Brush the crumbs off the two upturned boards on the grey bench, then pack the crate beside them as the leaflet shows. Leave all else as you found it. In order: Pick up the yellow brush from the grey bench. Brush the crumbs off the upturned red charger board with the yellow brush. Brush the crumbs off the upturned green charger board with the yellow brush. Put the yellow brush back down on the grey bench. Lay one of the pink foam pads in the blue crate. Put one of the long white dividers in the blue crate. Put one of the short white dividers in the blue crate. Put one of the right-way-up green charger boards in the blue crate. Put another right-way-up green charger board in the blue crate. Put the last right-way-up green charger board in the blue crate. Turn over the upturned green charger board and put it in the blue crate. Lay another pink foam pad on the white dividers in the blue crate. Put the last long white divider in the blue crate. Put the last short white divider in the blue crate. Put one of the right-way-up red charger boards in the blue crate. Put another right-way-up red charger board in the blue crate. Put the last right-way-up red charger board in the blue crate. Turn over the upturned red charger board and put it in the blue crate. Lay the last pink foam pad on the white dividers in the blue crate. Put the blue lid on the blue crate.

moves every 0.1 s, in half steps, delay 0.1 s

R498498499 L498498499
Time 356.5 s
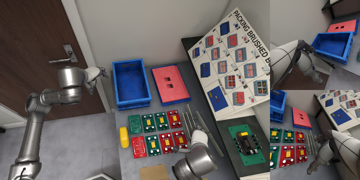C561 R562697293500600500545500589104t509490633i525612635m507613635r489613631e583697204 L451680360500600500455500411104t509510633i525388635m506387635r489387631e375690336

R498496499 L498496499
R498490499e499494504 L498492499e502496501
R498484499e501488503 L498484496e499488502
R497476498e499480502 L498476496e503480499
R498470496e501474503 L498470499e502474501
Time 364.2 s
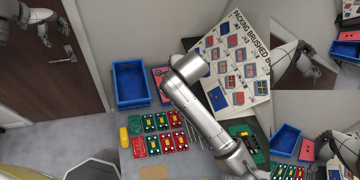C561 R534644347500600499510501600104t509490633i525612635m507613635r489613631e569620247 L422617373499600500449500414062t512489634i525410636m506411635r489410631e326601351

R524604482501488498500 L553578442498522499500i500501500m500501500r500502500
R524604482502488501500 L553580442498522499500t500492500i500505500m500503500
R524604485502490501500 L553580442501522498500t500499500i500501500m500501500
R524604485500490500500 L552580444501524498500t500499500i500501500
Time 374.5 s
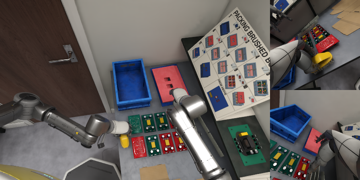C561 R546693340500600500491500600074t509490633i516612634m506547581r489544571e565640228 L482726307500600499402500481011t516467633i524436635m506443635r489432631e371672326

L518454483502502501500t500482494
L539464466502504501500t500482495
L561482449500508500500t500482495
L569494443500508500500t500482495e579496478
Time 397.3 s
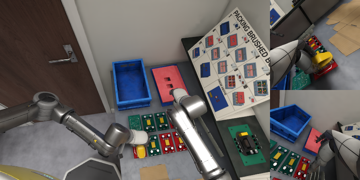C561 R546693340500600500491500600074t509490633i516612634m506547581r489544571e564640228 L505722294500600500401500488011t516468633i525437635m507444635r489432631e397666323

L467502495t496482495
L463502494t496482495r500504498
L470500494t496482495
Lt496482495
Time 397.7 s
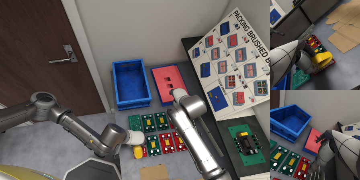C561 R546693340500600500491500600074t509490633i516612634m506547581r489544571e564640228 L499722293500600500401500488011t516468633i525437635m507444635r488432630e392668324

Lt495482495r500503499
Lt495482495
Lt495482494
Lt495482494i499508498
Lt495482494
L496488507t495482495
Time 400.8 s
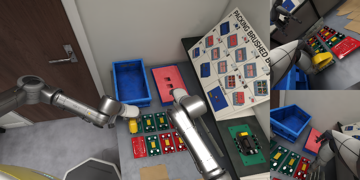C561 R546693340500600500491500600074t509490633i516612634m506547581r489544571e564640228 L494718325500600500401500488011t516467633i525436635m507444635r488432630e382655338

L497518498t492483495
L498518496t492483495
L507512500t492482495
L521502502t492482495
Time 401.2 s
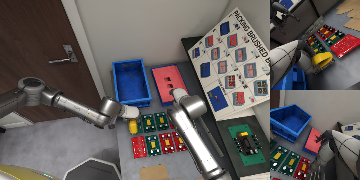C561 R546693340500600500491500600074t509490633i516612634m506547581r489544571e564640228 L495722326500600500401500488011t516468633i525437635m507443635r488432630e383657336

L527502503t492482494i499509497
L527502503t492482494e533490498
L506502502t492482494
L482502498t492482494
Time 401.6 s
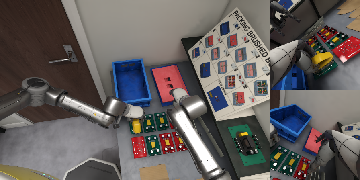C561 R546693340500600500491500600074t509490633i516612634m506547581r489544571e564640228 L500722326500600500401500488011t516468633i525437635m507444635r488432631e388656336

L467502495t492482494
L463502494t492483494
L483502496t492483494
L511502502t492483495
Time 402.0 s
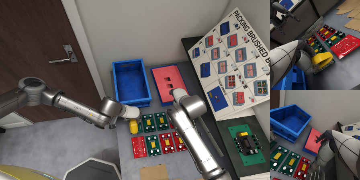C561 R546693340500600500491500600074t509490633i516612634m506547581r489544571e564640228 L495722326501600500401501488011t516468633i525437635m507444635r488432631e383657337

L528502504t492482495
L530502506t492482495i499508498
L509502501t492482495
L481502497t492482495
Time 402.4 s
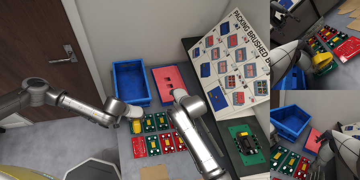C561 R546693340500600500491500600074t509490633i516612634m506547581r489544571e564640228 L500722326500600500401500488011t516468633i525437635m507444635r488432631e388656336

L466502494t492482495
L463502494t492482494
L485502497t492482494
L511502502t492482494m499503498
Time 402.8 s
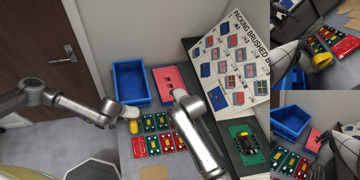C561 R546693340500600500491500600074t509490633i516612634m506547581r489544571e564640228 L495722326501600500401501488011t516468633i525437635m507444635r488432631e383657336

L528502504t492482494
L528502504t492482494
L509502501t492482494m500502499
L481502497t492482494
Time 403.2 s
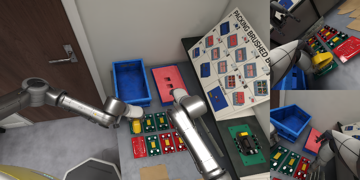C561 R546693340500600500491500600074t509490633i516612634m506547581r489544571e564640228 L500722326500600500401500488011t516468633i525437635m506444634r488432631e388656336

L466502494t492482494
L463502494t492482494e476498508
L485502497t492482494e497494505
L511502502t492482494
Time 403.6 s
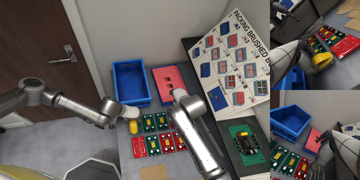C561 R546693340500600500491500600074t509490633i516612634m506547581r489544571e564640228 L495722326501600500401501488011t516468633i525438635m506444634r488432631e383657337

L529502503t492482495
L530502506t492482495m500501500
L509502501t492482495
L481502497t492482494
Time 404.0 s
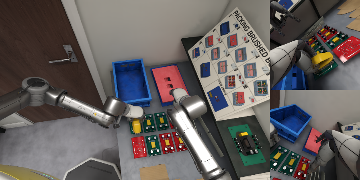C561 R546693340500600500491500600074t509490633i516612634m506547581r489544571e564640228 L500722326500600500401500488011t516468633i525437635m506444635r488432631e388656336

L466502494t492482495m500502499
L463502494t492482494
L474502495t492482495
L487502498t492482494
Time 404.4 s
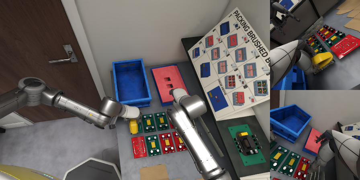C561 R546693340500600500491500600074t509490633i516612634m506547581r489544571e564640228 L494722325501600500401501488011t516468633i525437635m507444634r488432631e382657337

Lt492482494
Lt492482494
Lt492482494
Lt492482494
Lt492482495i498508497
Lt492482495
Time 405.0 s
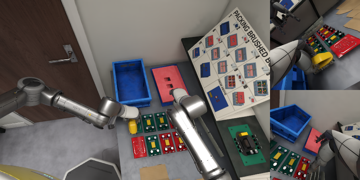C561 R546693340500600500491500600074t509490633i516612634m506547581r489544571e564640228 L494722325500600500401500488011t516468633i525437635m507444634r488432631e382657337

Lt492482495
Lt492483495
Lt492483495
Lt492483495
Lt492483495
L497500498t492483495
L491490492t492483495
L483474482t492483495
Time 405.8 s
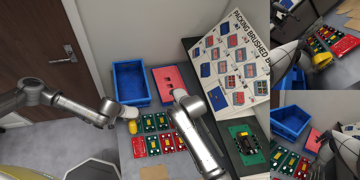C561 R546693340500600500491500600074t509490633i516612634m506547581r489544571e564640228 L494722325500600500401500488011t516467633i525437635m507444634r488432631e382657337

L466472458t492483495
L446484430t492483495
L438500420t492483495e458530487
L442508425t492483495e463528483
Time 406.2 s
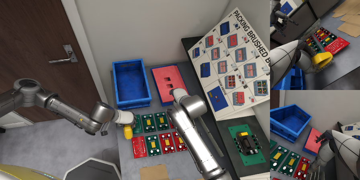C561 R546693340500600500491500600074t509490633i516612634m506547581r489544571e565640228 L484718313500600500401500488011t516467633i525437635m507444634r488432630e374661336

L461522450t492483495
L482540476t494485496i499508498
L494544494t496493498i500504499m500501499r500502500
L497532498t500501500i500501500m500499500r500499500
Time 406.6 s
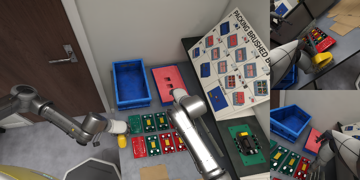C561 R546693340500600500491500600074t509490633i516612634m506547581r489544571e564640228 L479725307500600500401500488011t516467633i525436635m507443634r488432631e370667331

L498516499i500500499
Li499499500m500499500r500499500
Lt500500499m500499500r500499500
Lt500501500i500498500m500498500r500498500
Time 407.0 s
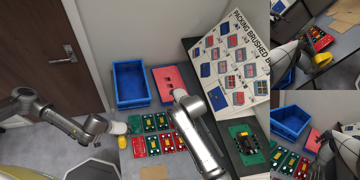C561 R546693340500600500491500600074t509490633i516612634m506547581r489544571e564640228 L479727307500600500401500488015t515469633i525434635m507442634r488430631e370668330

Lt499506500i500493500m500493500r500494500
Lt498511501i500488500m500486501r500490500
Lt498513501i500487500m500485500r500488501
Lt498512500i500488500m500484500r500488501
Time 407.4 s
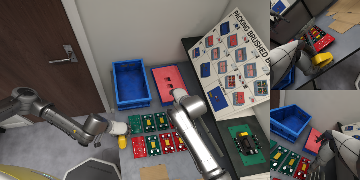C561 R546693340500600500491500600074t509490633i516612634m506547581r489544571e564640228 L479727307500600500401500488032t514477633i525426635m507432635r488423631e370668330

Lt499506500m500487500r500493500
Lr500497500
Lt500499500r500501500
Lt500498500r500502500
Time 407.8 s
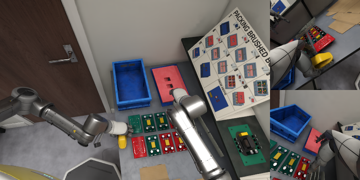C561 R546693340500600500491500600074t509490633i516612634m506547581r489544571e564640228 L479727307500600500401500488052t513485634i525417635m507417635r488414631e370668330

Lt500497500
hold
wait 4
R499510523501498498500t500504501i500493502 L498474499
R503526550502496497500t501507501i500489502 L494448501t500502500i500497500m500497500r500498500
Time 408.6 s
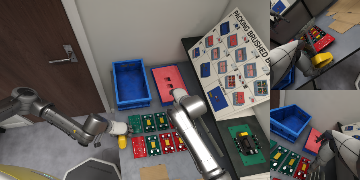C561 R546694342501600500490500600073t509491633i516611634m506547581r489544571e564641230 L479725306500600500401500488049t513482634i525417635m507417635r488416631e370667331

R504542577503494492500t501510500i500487501 L478432512500494500500t499506500i500494500m500494500r500494500
R505550593504494491500t502510500i500488500 L456434526498488499500t499509500i500491500m500491500r500491500e464470529
R505552600504494491500t502510500i500490500 L433456539498480499500t498511500i500490500m500489500r500489500e436480520
R505550597505494489500t502510500i500490500 L416484550498476499500t498511500i500490500m500489500r500490500
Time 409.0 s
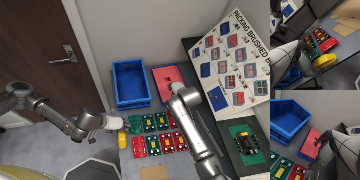C561 R548703357504600501487499599054t511502634i516596635m506547581r489544571e560647242 L474714310501600500402501482063t512489634i525409635m507409635r488409631e366663335

R505550597505492489500t502510500i500490500 L407500553497472501500t499507500i500493500
R505552597505492489500t502511500i500489500 L408502554497472501500
R507554598505494489500t502511500i500489500 L408502554498472499500
R507552594506494487500t502510500i500495500 L407502556498472499500e407488484
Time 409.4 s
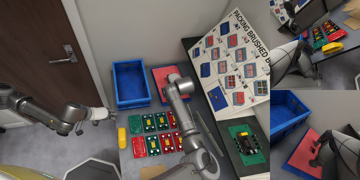C561 R551716381511599504481498598033t513516634i516582636m506547581r489544571e548654268 L453713324502600498408501461080t511497634i525401635m507400635r488400631e341663333

R505540578505494489500t501508500i500495500 L407502556497472501500e412482484
R504528555504496493500t499499500i500495499m500500499 L407502556497472501500e417480480
R502512530503498495500t500511498i502481496m500500497r500500498 L408500554500472500500e417478476
R499504509t500499500i500499500m500499500r500500501 L408500551500472500500e421476474
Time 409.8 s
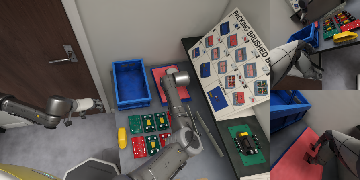C561 R552723394516599506477498597022t514522634i517573635m507547579r489544571e540654282 L434714336503600496418501443080t511497634i525401635m507400635r488400631e323659328

Rt500503500m500500501r500500501 L410500553498472499500e426472474
L413502550498474499500
L431502543499480502500
R498498499 L450502532499486502500
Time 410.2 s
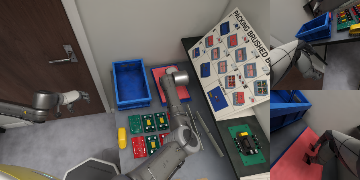C561 R552723394517598507477497597021t514525634i517576635m507547580r489544572e539654282 L418714346505600496429500430080t511497634i525401635m507400635r488400631e311655324

L472500517500492500500
L489498505
L498498499502498501500
hold
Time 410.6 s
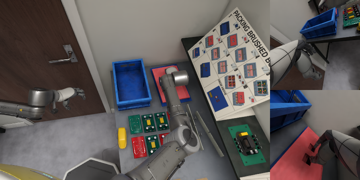C561 R552723394517598507477497597021t514525634i517576636m507547580r489544572e539654282 L413714349505600496433500426080t511497634i525401635m507400635r488400631e306652322

L499500497500500500500
hold
hold
hold
hold
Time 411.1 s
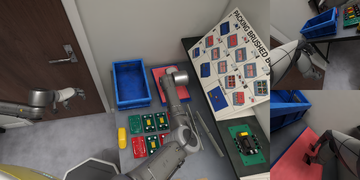C561 R552723394517598507477497597021t514525634i517576636m507547580r489544572e539654282 L413714349504600496433500426080t511497634i525401635m507400635r488400631e306652321

L499498497
L501498496
hold
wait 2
R500508500
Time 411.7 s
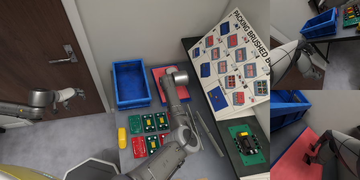C561 R552723394517598507477497597021t514525634i517576636m507547580r489544572e539654282 L413714349505600496433500426080t511497634i525401635m507400635r488400631e306653321

R500518500
R501520498
R501516498t500501500i500498500
R499512497t501504500i500495500
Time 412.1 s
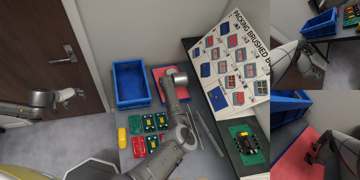C561 R553727395517598506477497597021t514525634i517576636m507547580r489544572e538655283 L413714349504600496433500426080t511497634i525401635m507400635r488400631e306653321

R497510498
Rt501504501i500495500
Rt501503501i500495500
Rt501503500i500495500
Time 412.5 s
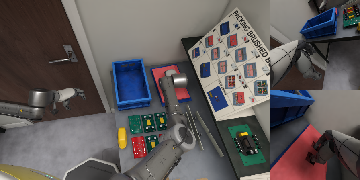C561 R553729395517598507477497597013t515529635i517570636m507547580r489544572e536655284 L413714349505600496433500426080t511497634i525401635m507400635r488400631e306653321

R499498497t501505500i500494500
Rt501503500i500499500
Rt500506498i500494498m500500499r500500499
Rt501511497i501489496m500500496r500500497
Rt501515495i502485495
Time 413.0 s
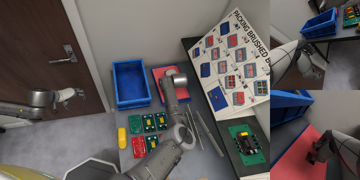C561 R553729395517598507477497597010t515531634i516568636m507547580r489544571e536655284 L413714349505600496433500426080t511497634i525401635m507400635r488400631e306653321

R498494496t501515496r500500497
R495476497t501515496m500500497r500500497
R491454496t501515496m500500497r500500497
R477428494500502500500t501515496m500500497r500500497
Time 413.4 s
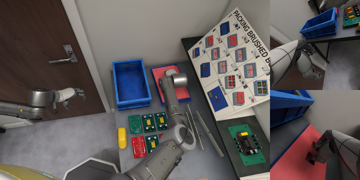C561 R552726395517598507477497597009t515532634i517567635m507548576r489544567e538655282 L413714349504600496433500426080t511497634i525401635m507400635r488400631e306653321

R465410491t501515496m500500497r500501497
R452402492500502500500t501515496m500500497r500501497
R441404492500502500500t501515496m500500497r500501497
R418430489500502500500t501515496m500500497r500501497
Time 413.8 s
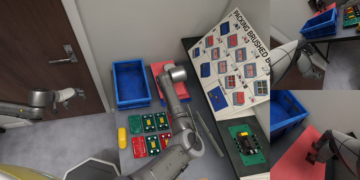C561 R544708394517598507479497598009t516532634i517567635m507548572r489545563e544652278 L413714349504600496433500426080t511497634i525401635m507400635r488400631e306653321

R399462485499502502500t500515496m500500497
R387486485499504502500t500514496m500501497r500501498
R383496484t500514496r500501499e468528512
R383500484t500515496
